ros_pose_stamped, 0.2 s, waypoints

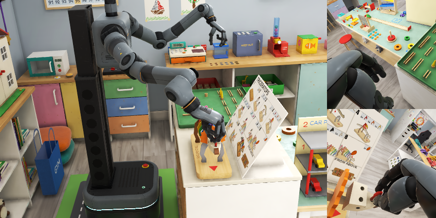R 487 -812 187, 11 -1 -99, 94 -32 10, 1, tips 18 38 124, 25 60 125, 6 50 122, -14 42 57. L 633 274 255, -22 -24 -95, -92 36 12, 42, tips 17 -17 124, 26 -76 125, 6 -76 124, -13 -40 66. Base. Camera 344 -1961 814, -2 92 -40, 100 0 -6
right_pose: {position: {x: 0.4873, y: -0.8116, z: 0.1873}, orientation: {x: 0.812, y: 0.581, z: 0.042, w: 0.034}}
right_gripper: {position: 0.0008}
right_thumb: {thumb_x: 0.0176, thumb_y: 0.0377, thumb_z: 0.1236}
right_index: {index_x: 0.0247, index_y: 0.0602, index_z: 0.1248}
right_middle: {middle_x: 0.0056, middle_y: 0.0497, middle_z: 0.1220}
right_ring: {ring_x: -0.0135, ring_y: 0.0424, ring_z: 0.0565}
left_pose: {position: {x: 0.6329, y: 0.2743, z: 0.2546}, orientation: {x: 0.563, y: -0.810, z: 0.039, w: 0.160}}
left_gripper: {position: 0.0423}
left_thumb: {thumb_x: 0.0170, thumb_y: -0.0174, thumb_z: 0.1237}
left_index: {index_x: 0.0262, index_y: -0.0762, index_z: 0.1250}
left_middle: {middle_x: 0.0056, middle_y: -0.0763, middle_z: 0.1245}
left_ring: {ring_x: -0.0131, ring_y: -0.0404, ring_z: 0.0662}
base: {forward: 0.0000, left: 0.0000, turn_left: 0.000}

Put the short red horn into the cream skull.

right_pose: {position: {x: 0.4874, y: -0.8115, z: 0.1877}, orientation: {x: 0.812, y: 0.581, z: 0.042, w: 0.034}}
right_gripper: {position: 0.0005}
right_thumb: {thumb_x: 0.0207, thumb_y: 0.0475, thumb_z: 0.1204}
right_index: {index_x: 0.0237, index_y: 0.0499, index_z: 0.1211}
right_middle: {middle_x: 0.0056, middle_y: 0.0502, middle_z: 0.1218}
right_ring: {ring_x: -0.0134, ring_y: 0.0424, ring_z: 0.0564}
left_pose: {position: {x: 0.6329, y: 0.2744, z: 0.2546}, orientation: {x: 0.563, y: -0.810, z: 0.039, w: 0.160}}
left_gripper: {position: 0.0422}
left_thumb: {thumb_x: 0.0169, thumb_y: -0.0170, thumb_z: 0.1237}
left_index: {index_x: 0.0267, index_y: -0.0762, index_z: 0.1250}
left_middle: {middle_x: 0.0056, middle_y: -0.0768, middle_z: 0.1244}
left_ring: {ring_x: -0.0132, ring_y: -0.0404, ring_z: 0.0663}
base: {forward: 0.0000, left: -0.0001, turn_left: 0.000}
